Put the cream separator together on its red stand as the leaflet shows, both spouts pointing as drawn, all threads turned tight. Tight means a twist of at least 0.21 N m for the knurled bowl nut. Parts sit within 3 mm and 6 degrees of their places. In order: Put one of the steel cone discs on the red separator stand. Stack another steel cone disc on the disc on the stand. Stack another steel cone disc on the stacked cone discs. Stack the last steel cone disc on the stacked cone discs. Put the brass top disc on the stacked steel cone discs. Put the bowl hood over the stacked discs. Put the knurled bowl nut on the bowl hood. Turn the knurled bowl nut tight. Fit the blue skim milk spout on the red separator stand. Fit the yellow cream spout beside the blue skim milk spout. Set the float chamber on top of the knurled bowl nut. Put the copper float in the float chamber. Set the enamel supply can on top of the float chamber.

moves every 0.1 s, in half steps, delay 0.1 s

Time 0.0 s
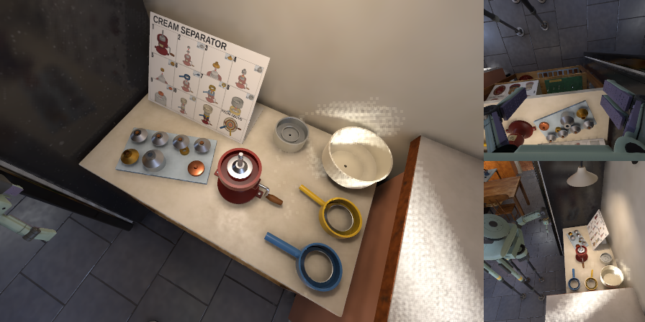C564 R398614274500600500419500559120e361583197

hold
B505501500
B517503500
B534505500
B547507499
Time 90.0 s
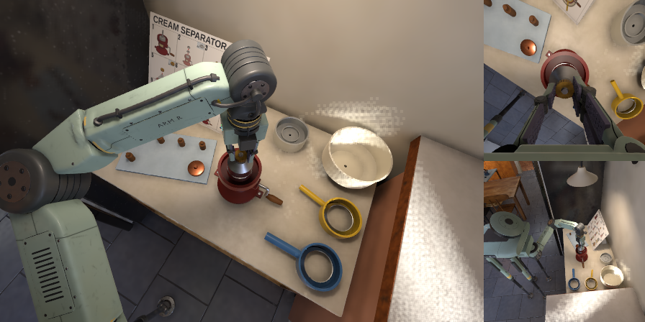C564 R503618313500600501599500511029e423585282

R501500496500566500500
R501500496500566500500e505510506
R501498496499568502500e500492497
R501498496497570500500e500492497
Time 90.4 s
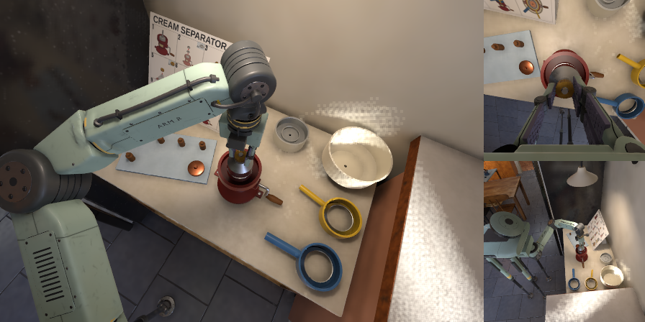C564 R504618313500600501594501465029e423585282

R499500494497568500500
R499500494497568500500e502516507
R499500494499568502500
R500500497499556502500
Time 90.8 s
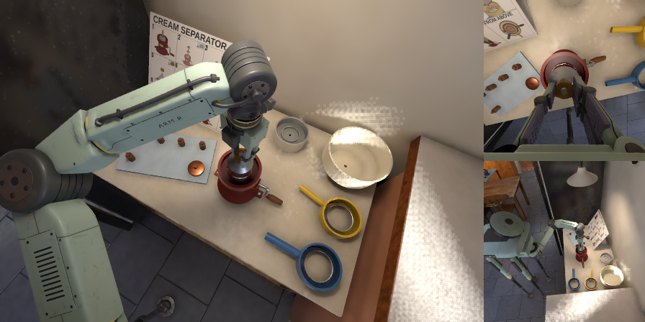C564 R504618313500600501568500427030e424585282

R501500498500530500500
hold
R502500497
hold
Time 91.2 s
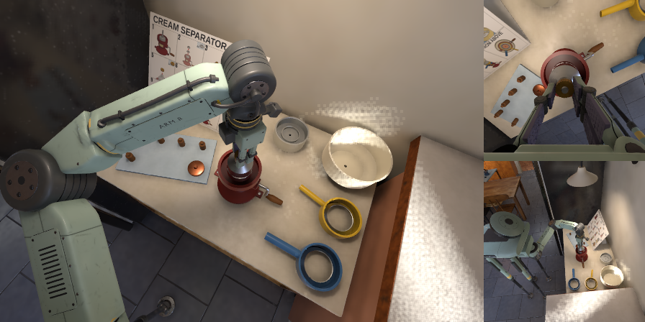C564 R503618313500600501549501413029e424587283

R502500497498504499510
R502500497498504499509
R501500498500502500500
hold
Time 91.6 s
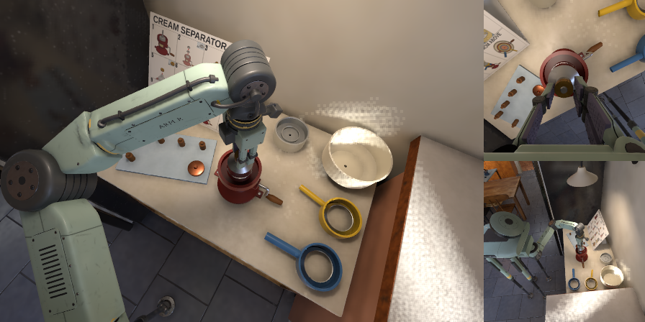C564 R504618313500600500547500412037e424588284

hold
hold
R502478497500498500500
R509458491e514472495
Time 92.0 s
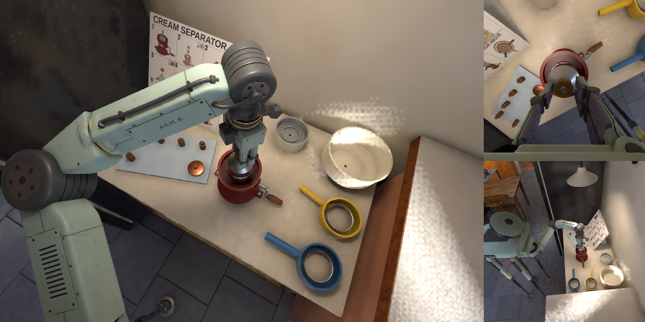C564 R504618313500600500547500412038e424588284

R528462471500496500500e522468497
R549484449500492500481e530476502
R564508433500490500500e537486507
R570520425500488500500e540490510
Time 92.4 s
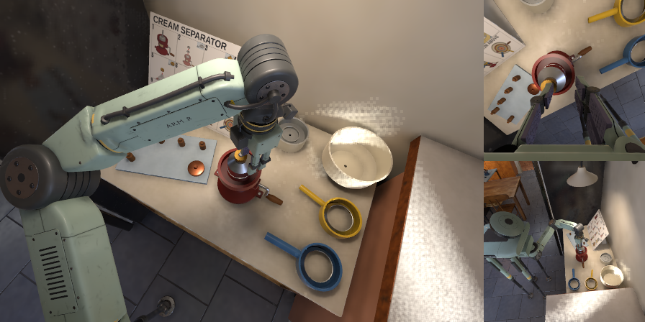C564 R509612307500600500550500414038e428583283

R574530423500488500500e546494511
R574534423498488499500e550492509
R574540423498486499500e553494509
R571540423498486499500e559494508
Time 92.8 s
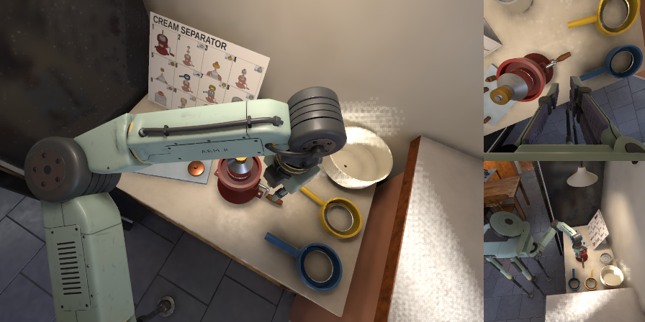C564 R526618289499600500558501419019e438581285

R571542423498486499500e563496509
R573544424498486499500e567496507
R572546426501484498500e572496503
R572544426501484498500e578518508
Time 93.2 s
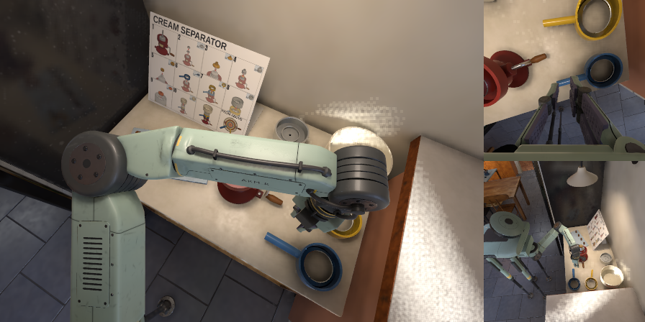C564 R539626276499600500565501424019e451579287

R569544426498486499500e585534510
R569548426498488499500
R570550428501488498500
R568550428501488498500e584510487
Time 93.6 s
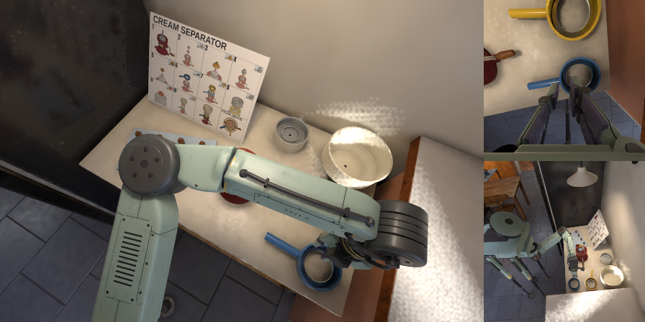C564 R555637259499600500574501432019e468583288

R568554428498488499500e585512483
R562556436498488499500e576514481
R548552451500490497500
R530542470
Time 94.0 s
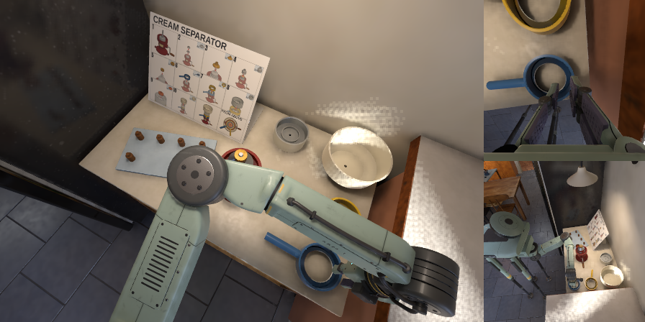C564 R567647246499600500579501438019e486586284

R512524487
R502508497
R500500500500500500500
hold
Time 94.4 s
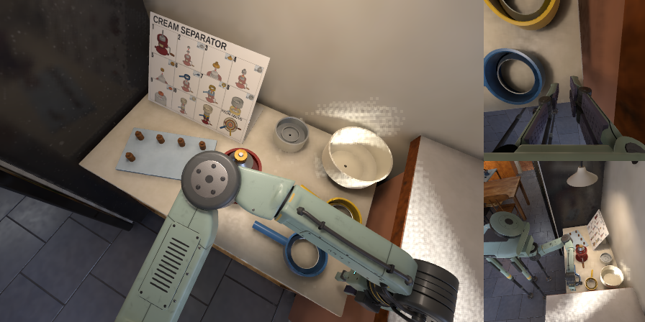C564 R571652242500600500580500440019e491589284

hold
R490488510
R476478522
R459482539e445490517
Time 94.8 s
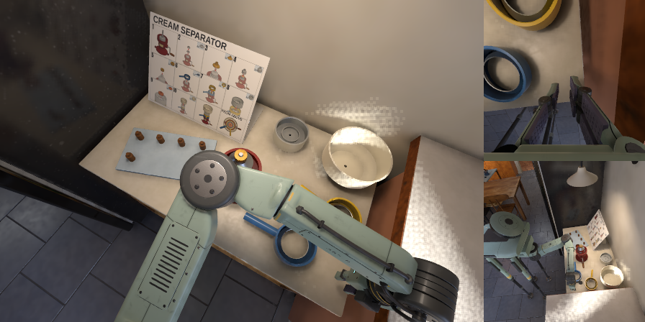C564 R570651243500600500580500440019e490589284

R446496550e432496522
R454512543e440506521
R470520528e462510514
R486516512
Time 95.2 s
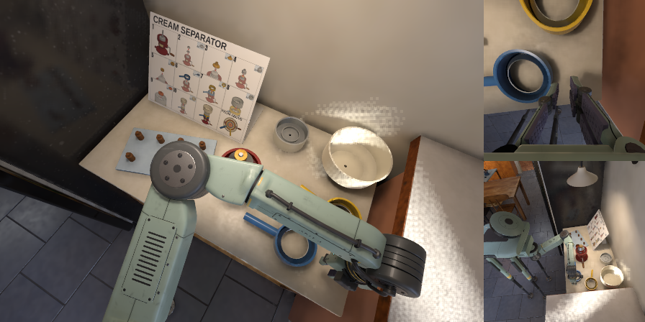C564 R561651251500600500580500440019e479588287

R496506505
hold
hold
R499484502
R494470505
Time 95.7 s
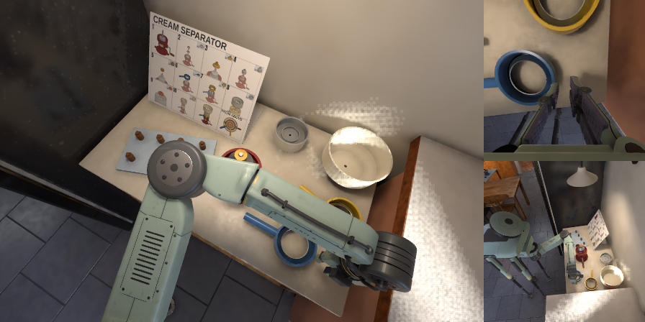C564 R560652252500600500580500440019e477589288

R484478515
R479498522
R483518517e475506507
R491526509e486508505
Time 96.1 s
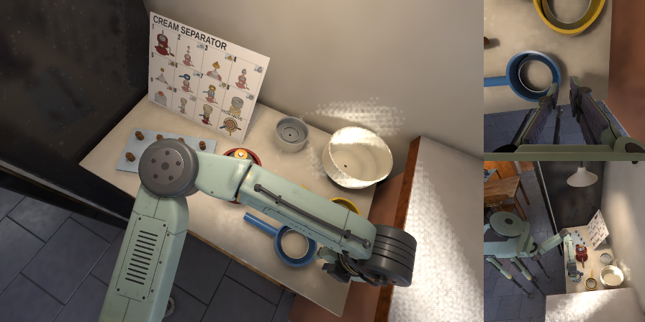C564 R557649255500600500580500440019e473588289

R496520502e496506502
R499508502
hold
hold
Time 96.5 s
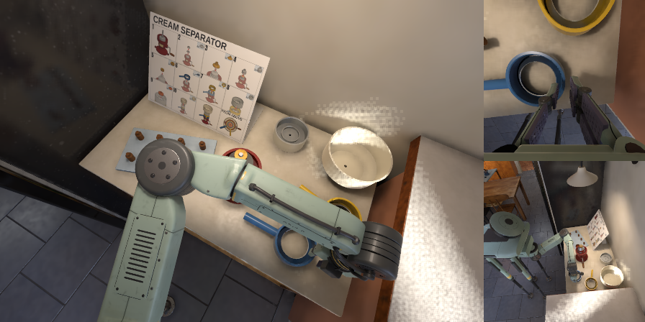C564 R556652256500600500580500440019e472589289

R500516500498498499500
R500534500
R499542502
R500536500
R500520500
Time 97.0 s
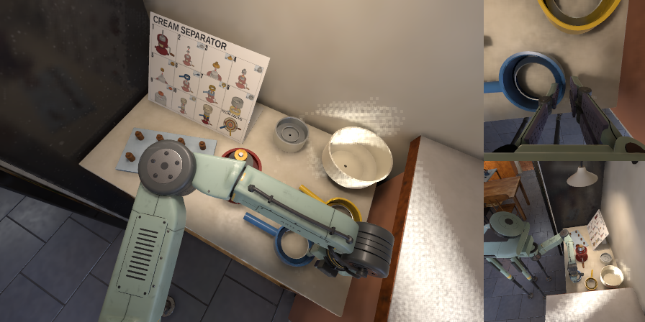C564 R556658256500600499581500441019e472593290

hold
hold
hold
R500500500500500500481
Re501492498
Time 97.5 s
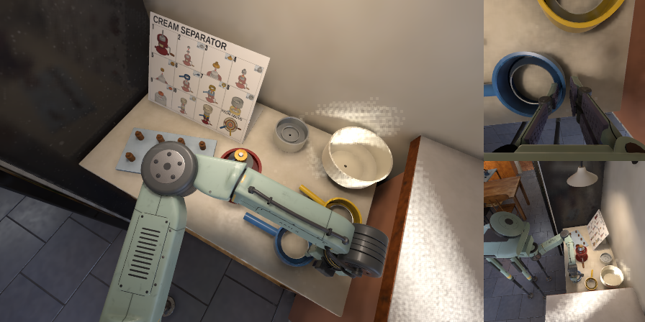C564 R556660256500600500581500441019e472594291

hold
hold
hold
hold
